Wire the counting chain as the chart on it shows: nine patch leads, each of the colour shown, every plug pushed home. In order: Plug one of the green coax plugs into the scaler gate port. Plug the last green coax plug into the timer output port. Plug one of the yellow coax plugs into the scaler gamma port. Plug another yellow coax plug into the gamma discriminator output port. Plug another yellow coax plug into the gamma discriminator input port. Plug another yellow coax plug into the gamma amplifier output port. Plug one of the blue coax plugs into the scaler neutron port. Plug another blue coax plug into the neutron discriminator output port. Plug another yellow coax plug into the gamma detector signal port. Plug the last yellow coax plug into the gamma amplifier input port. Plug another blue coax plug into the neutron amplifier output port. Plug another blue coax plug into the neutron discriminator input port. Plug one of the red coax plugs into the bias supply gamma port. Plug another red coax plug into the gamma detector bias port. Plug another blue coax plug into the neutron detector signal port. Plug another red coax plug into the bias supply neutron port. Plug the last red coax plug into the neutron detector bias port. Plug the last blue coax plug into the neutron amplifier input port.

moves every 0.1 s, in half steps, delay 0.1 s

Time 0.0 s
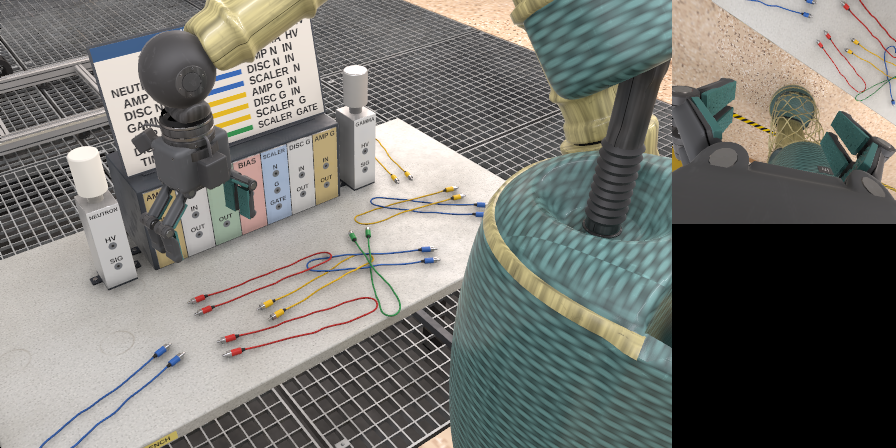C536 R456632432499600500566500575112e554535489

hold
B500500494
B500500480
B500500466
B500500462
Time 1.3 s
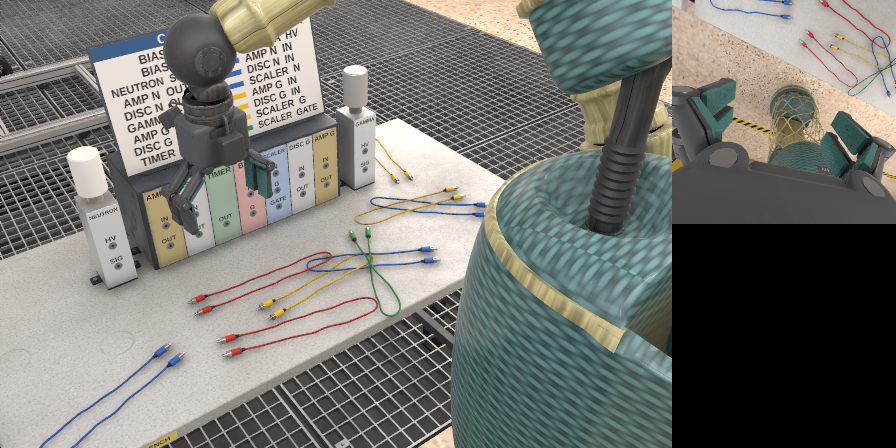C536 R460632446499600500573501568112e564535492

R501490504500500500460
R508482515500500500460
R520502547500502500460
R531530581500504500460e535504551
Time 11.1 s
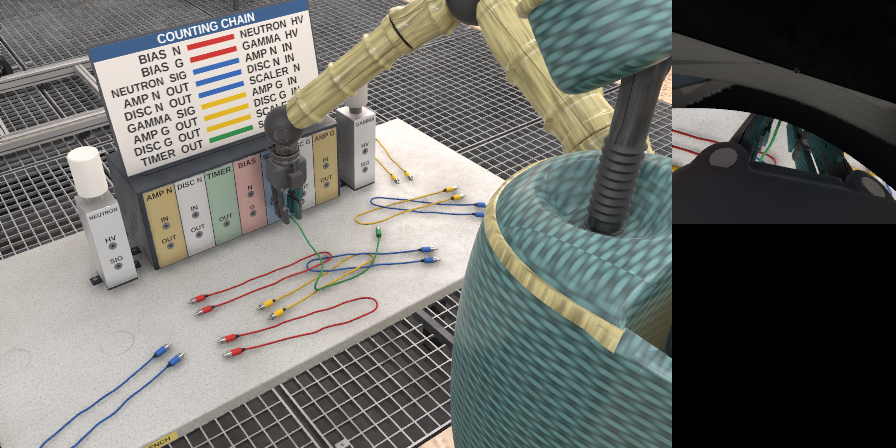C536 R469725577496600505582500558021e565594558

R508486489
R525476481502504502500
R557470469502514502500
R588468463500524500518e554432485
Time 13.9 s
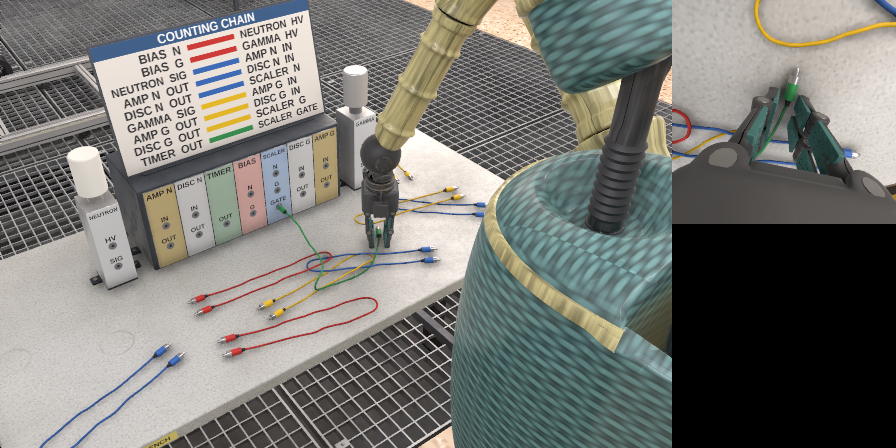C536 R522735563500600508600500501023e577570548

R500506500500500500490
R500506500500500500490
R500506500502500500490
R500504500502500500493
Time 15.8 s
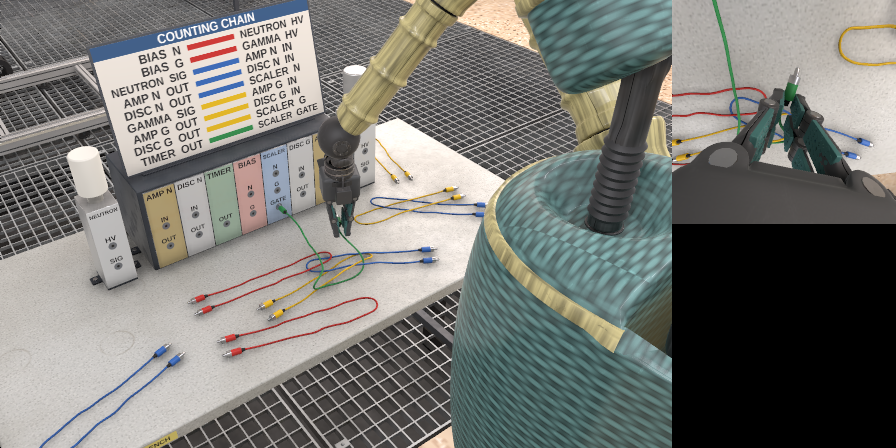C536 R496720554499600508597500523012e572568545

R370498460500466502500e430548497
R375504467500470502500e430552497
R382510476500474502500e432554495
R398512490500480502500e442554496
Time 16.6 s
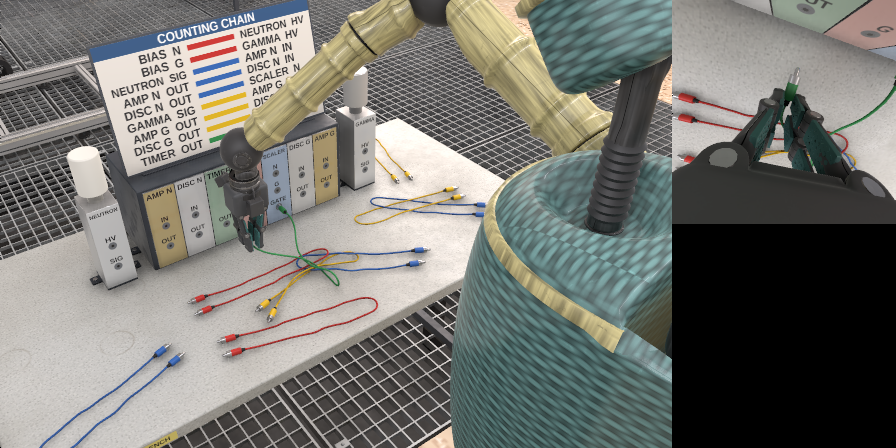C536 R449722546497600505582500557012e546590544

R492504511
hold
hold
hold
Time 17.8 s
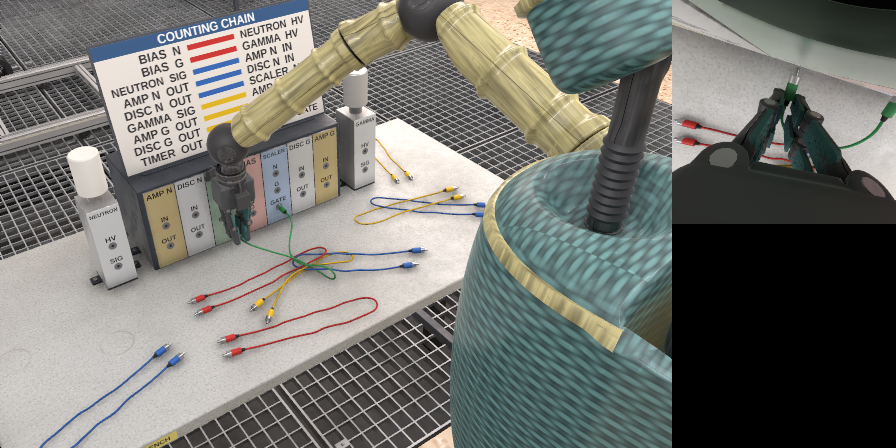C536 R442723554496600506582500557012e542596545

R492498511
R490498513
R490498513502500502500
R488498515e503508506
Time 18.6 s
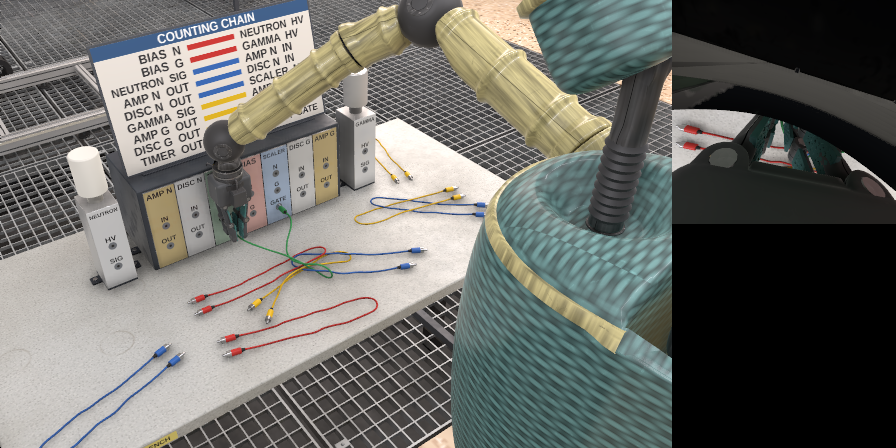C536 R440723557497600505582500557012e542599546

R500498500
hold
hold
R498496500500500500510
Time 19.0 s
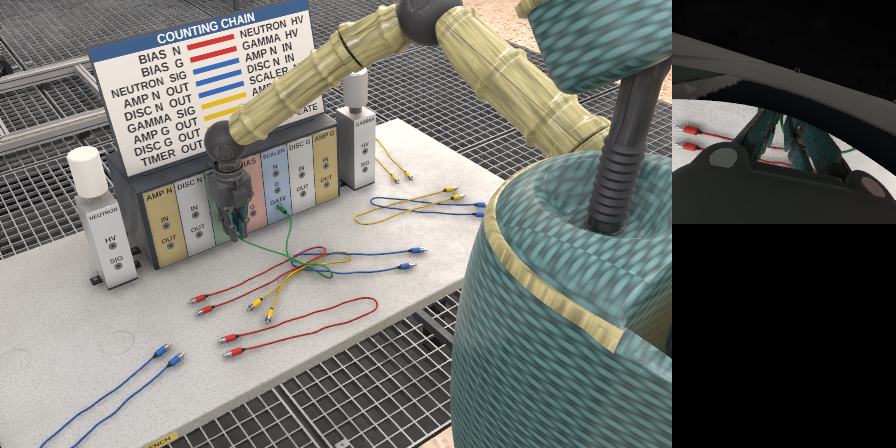C536 R440723557496600506582500557012e542599546

R500496500500500502509
hold
hold
R498498500502500500500
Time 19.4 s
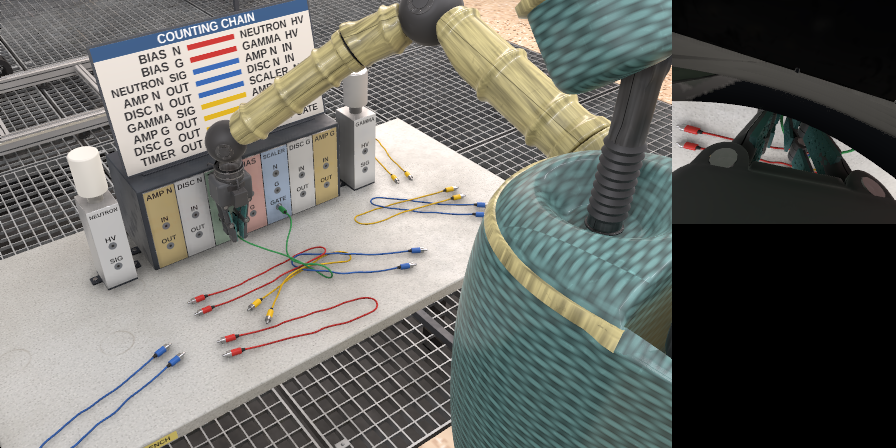C536 R440723557495600505582501557012e543599547

hold
R500498500
hold
R504496497500500500506
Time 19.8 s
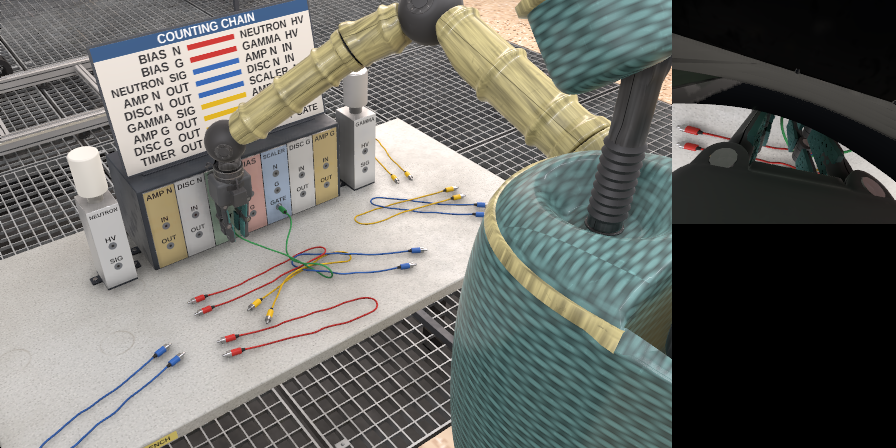C536 R440722557495600506582500557021e542598546

R508486489
R516470474500486500500
R526456459500462500500
R531454450500438500518
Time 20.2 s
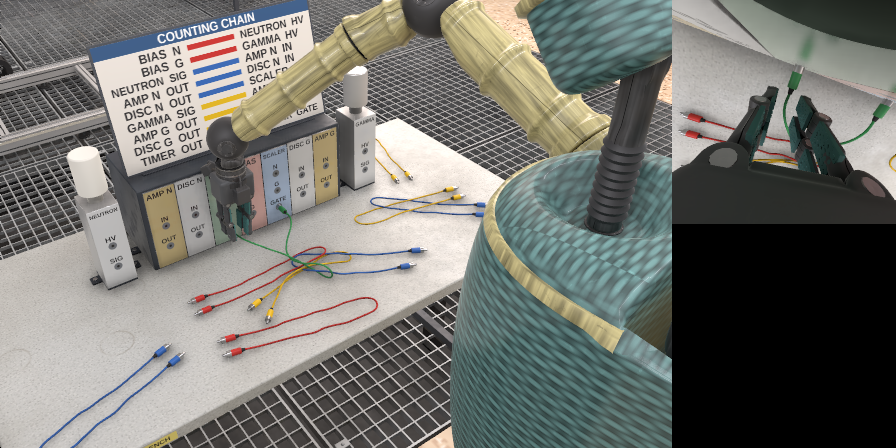C536 R442718553495600506577500564027e544595546

R530466443500420500500e543486524
R528480445500412500500e540504530
R527492447500412498500e534516531
R527500447500412498500e528522530
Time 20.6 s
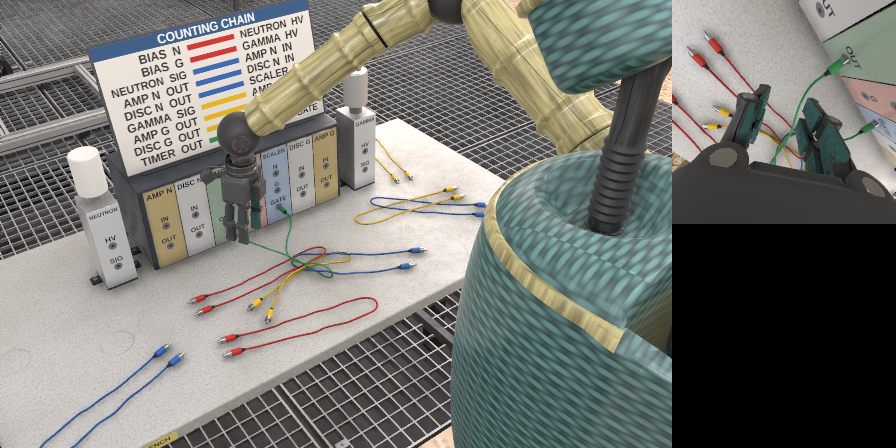C536 R448711541492600503527499596045e554590550

R526504445498410500500e523524527
R523510447498410500500e517528524
R523516447500414500500e513532522
R523522447500420500500e504532517
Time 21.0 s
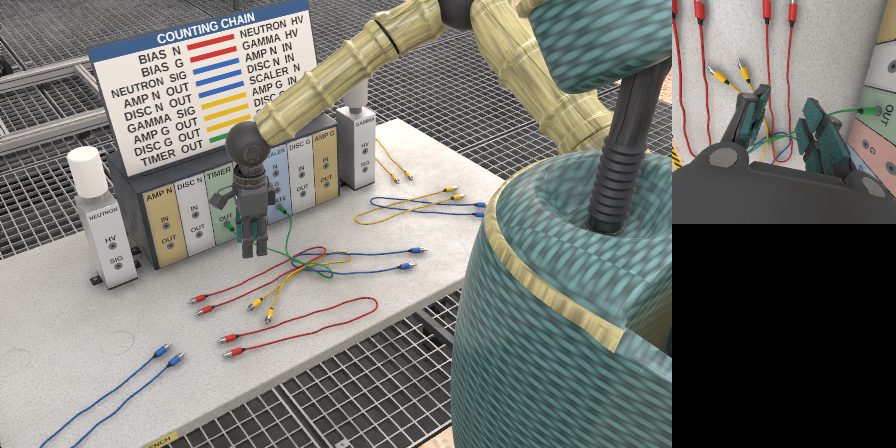C536 R454713529493600498460499591045e559595555

R523524451500430500500e500530514
R520528456498448500500
R517532466498468498500
R509528477500484500500
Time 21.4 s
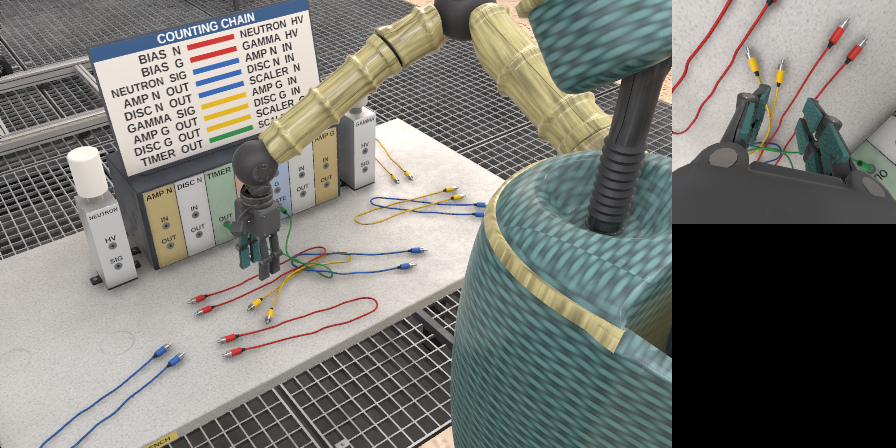C536 R458719519495600495423499563045e559601558

R504518486500494500500
R503508496
hold
hold
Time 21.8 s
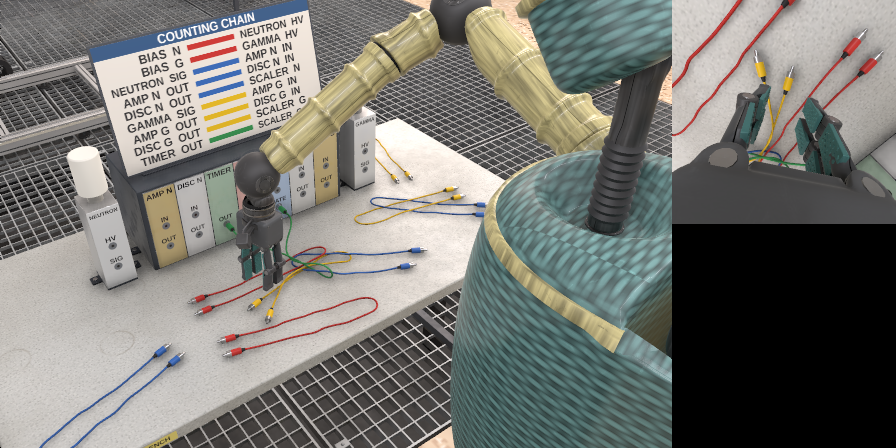C536 R459722516495600494420499559045e558603558

hold
R500500498
hold
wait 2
R505494493500492500500
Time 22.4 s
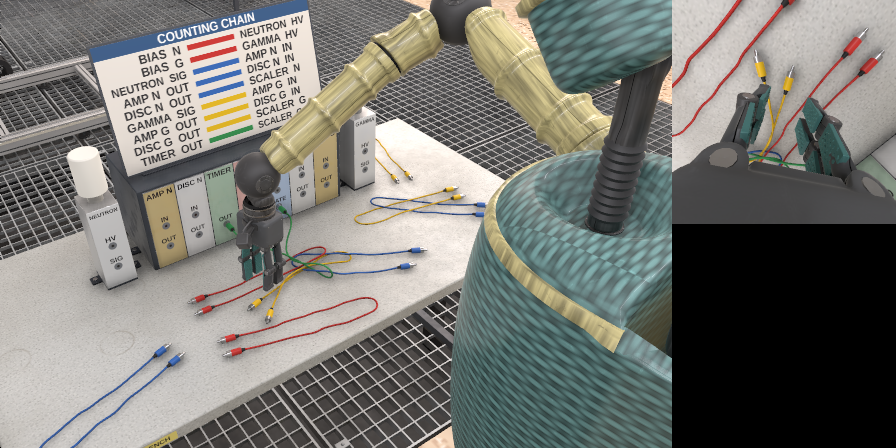C536 R459723516495600494420499560045e558603558

R510492483500482500500
R513494480500460500500e507510507
R513496480500442500500e507520511
R512500484500442500500e507518511
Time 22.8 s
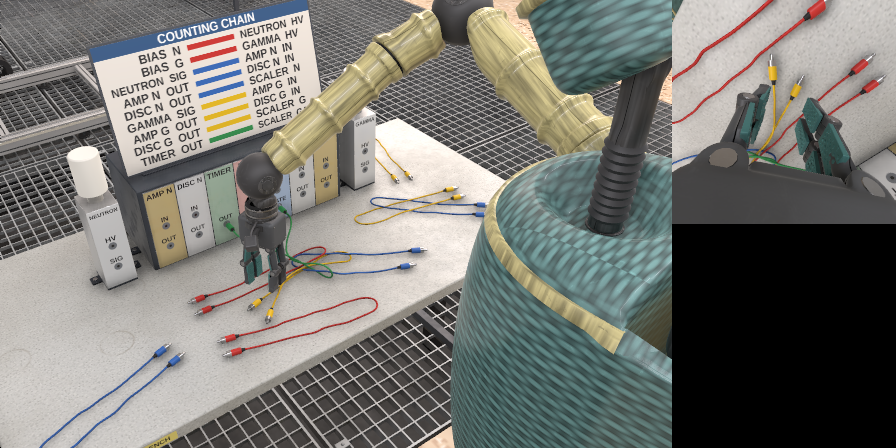C536 R462721513496600494408499540045e559604559

R510504485500454500500e501514506
R508506485500474500500e499510504
R506506489500490500500
hold
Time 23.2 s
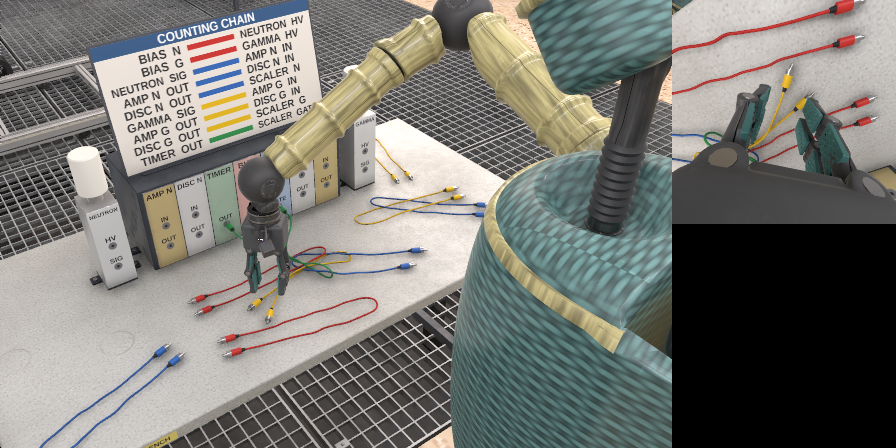C536 R464722510498600493401499513045e559607560

hold
hold
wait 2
R503522496500510500478
R505544495500518500500
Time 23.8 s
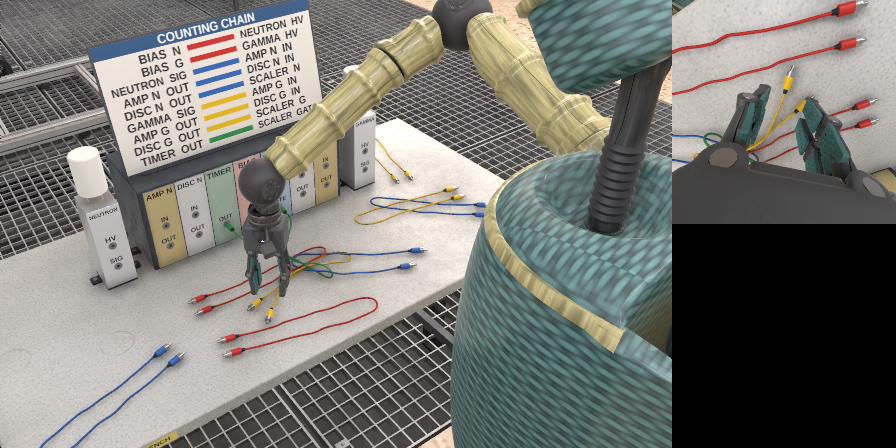C536 R464723509498600493401499513045e559607560

R503554496500514500500e484524500
R500550498500506500500e486530502
R502536500500502500500
R500520500
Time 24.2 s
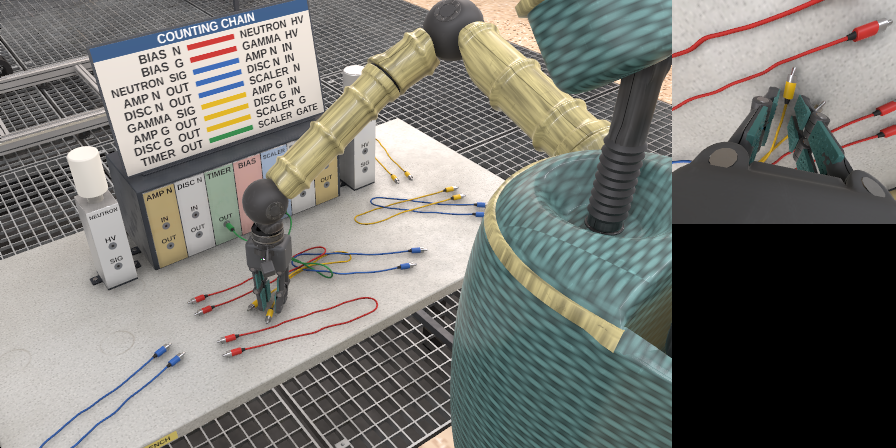C536 R464734509498600493402500522023e556612560

R500508498
hold
R500506498500500500490
R500506498500500500490
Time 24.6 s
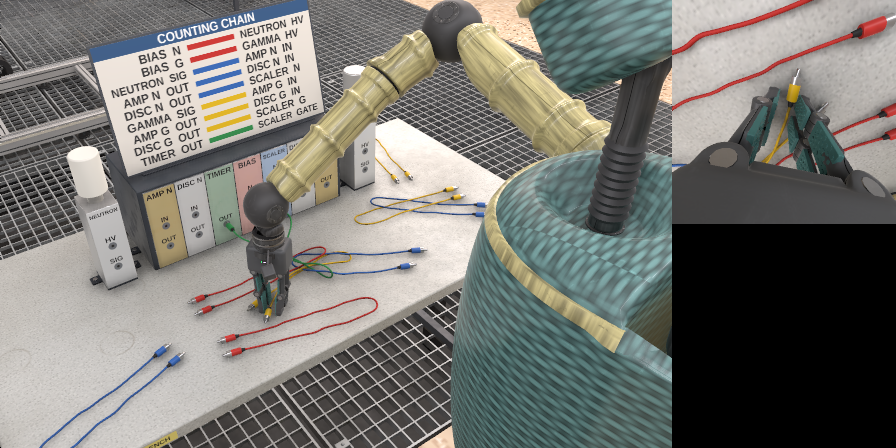C536 R464735509498600494402499522023e555612560

R500506498498500500490
R498504500498500500493
hold
hold
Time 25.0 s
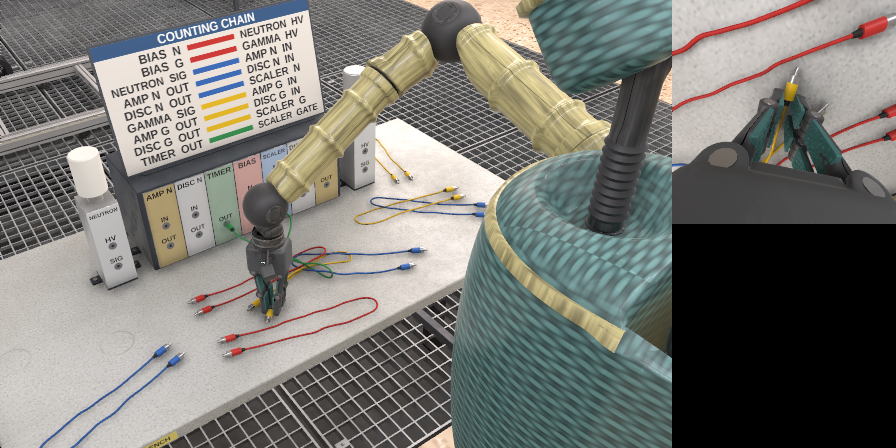C536 R464735509498600493402500522012e554612560

hold
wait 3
R500488500
R502470502500504500500
R507444519500526500500e533464507
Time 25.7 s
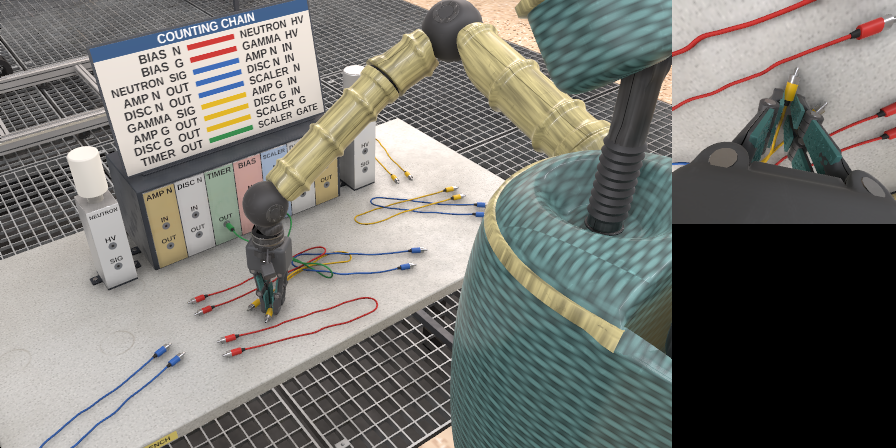C536 R464734509498600493403500522012e555612560

R515426538500554500500e551448509
R522432560500576500500e557444508
R525450572500590500500e558446506
R522468576500596500500e550452503
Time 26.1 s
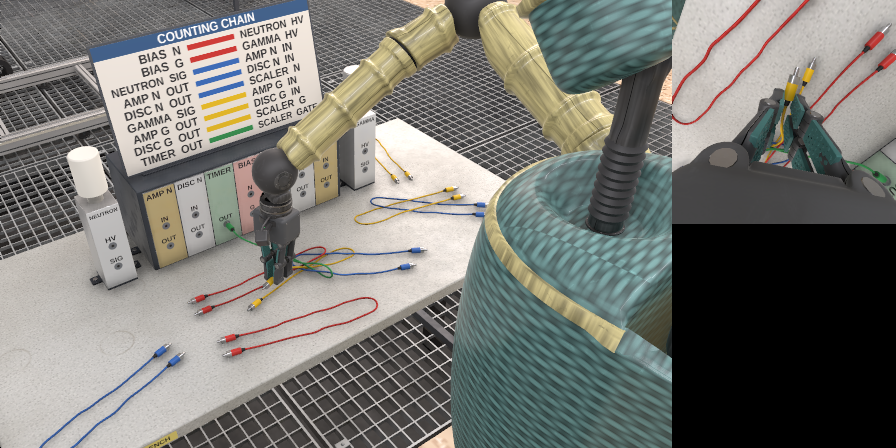C536 R468720519495600495422499563012e565602561

R520474573500596500500e541456497
R520480573500596498500e531458492
R520482573500598498500e526458489
R518486575500598500500e520462487
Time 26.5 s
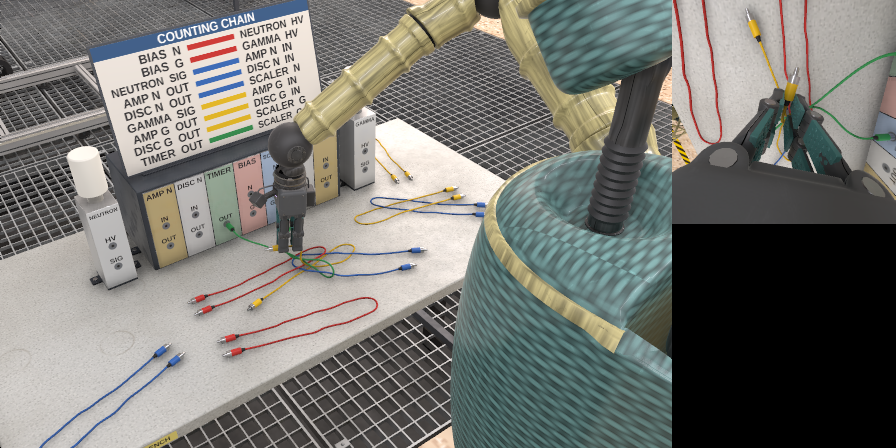C536 R474715535492600499485500599012e574592561

R518488577500596500500e514464486
R516492577500590498500e508472487
R510494578500584498500e501480490
R502498575502572498500e497488492
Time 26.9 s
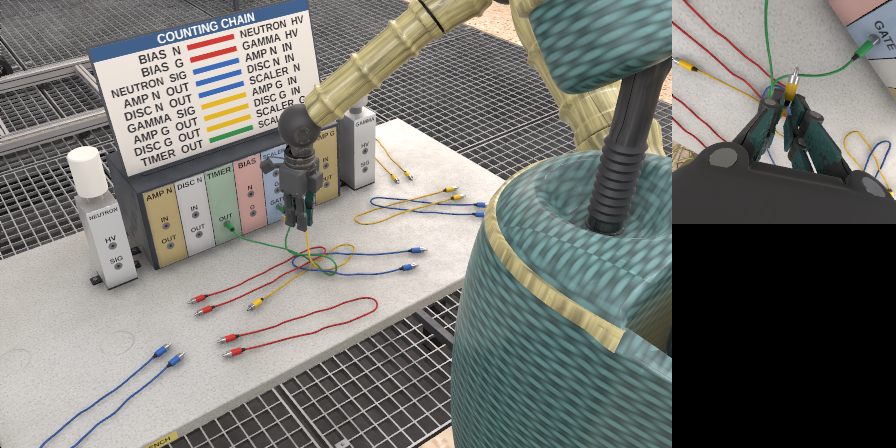C536 R478712552494600503554501584012e578585558

R497502570502556500500
R491506555500536500500
R484506542500518500500
R486504526502508500500
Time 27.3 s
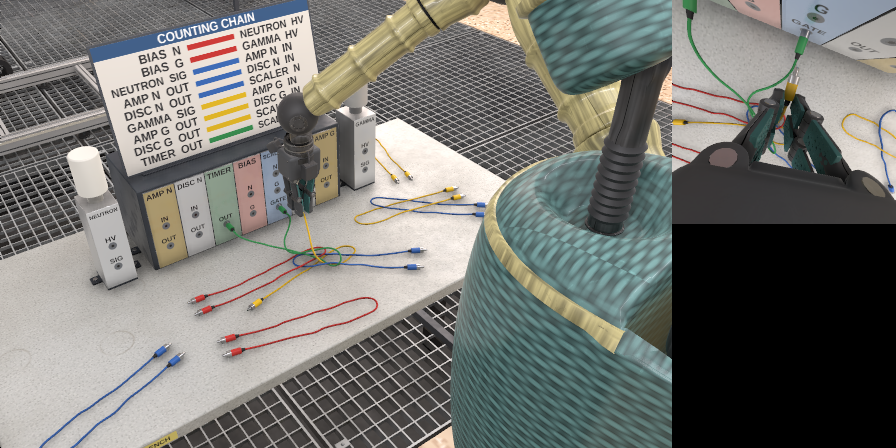C536 R477713566495600505581501559012e577584558

R490502513
hold
hold
hold
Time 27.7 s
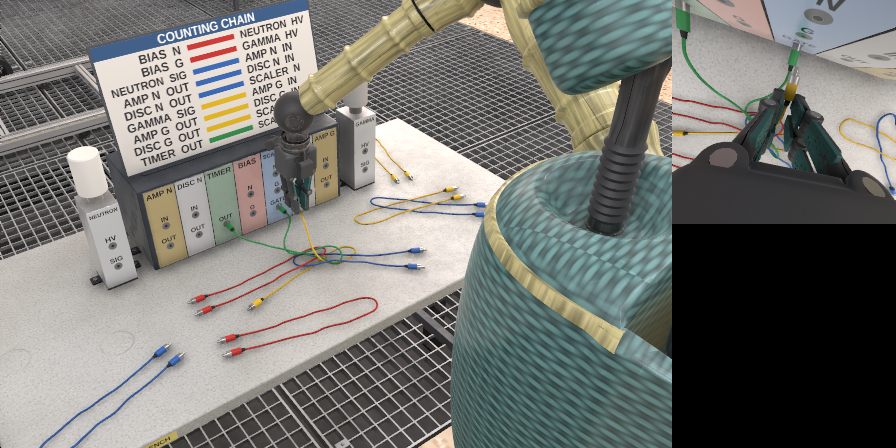C536 R475713569495600506582500557012e575586558

hold
hold
hold
R484498514
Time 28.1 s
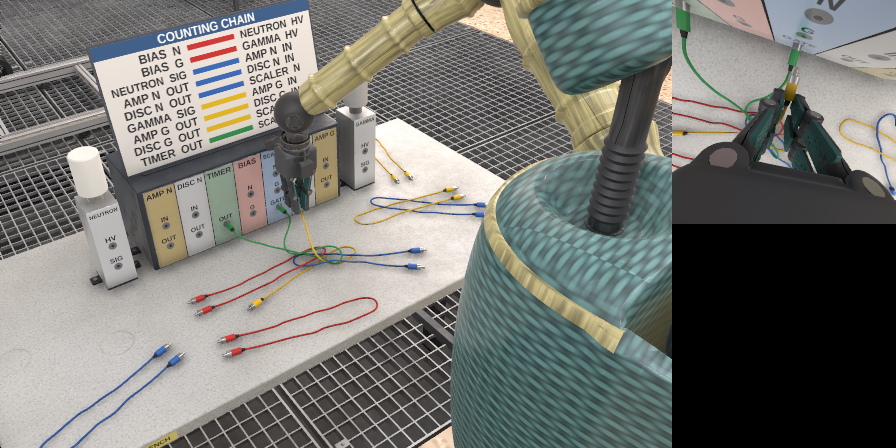C536 R475713569495600506582500557012e575586558

R472498527e487524508
R477500523e489522509
R486502514
R491498509
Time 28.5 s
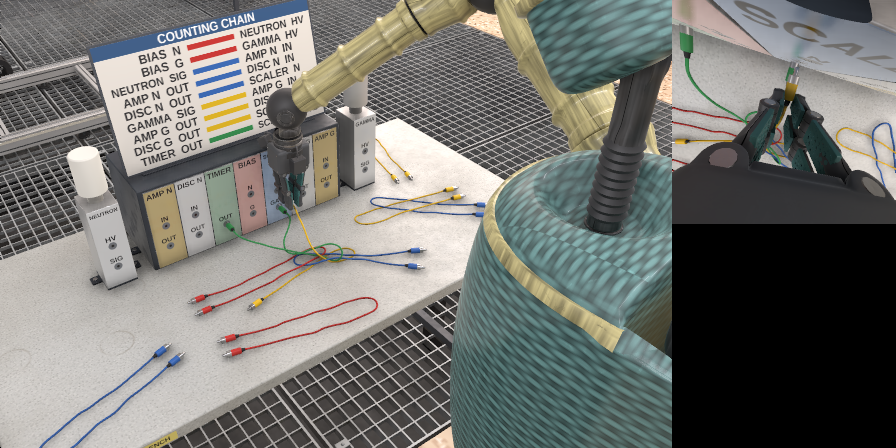C536 R471713574496600506582500557012e573589559

R493498507
R490498511
R490498513
R490498513
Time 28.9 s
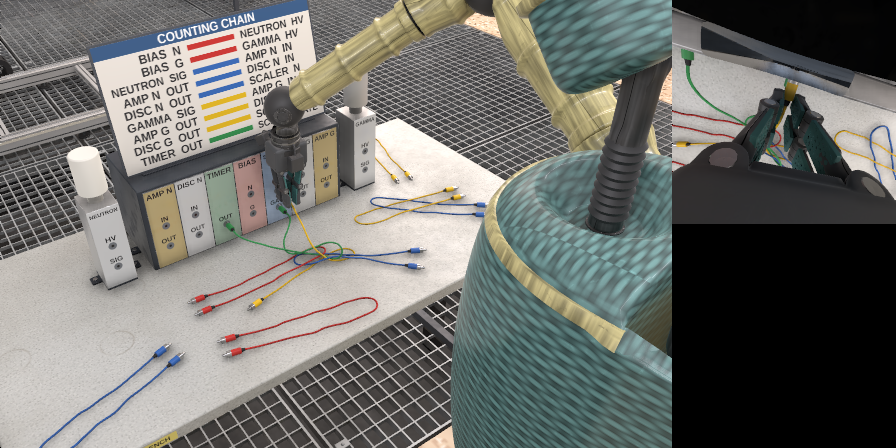C536 R470713575496600505582500557012e572590559

R488498515
hold
hold
R497498504
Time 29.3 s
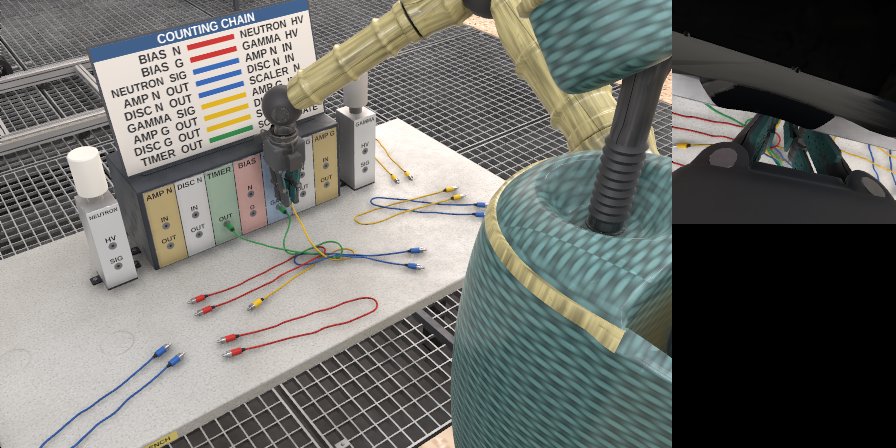C536 R469713576496600505582500557012e571591559

R500498500
hold
hold
R498496500500500500510
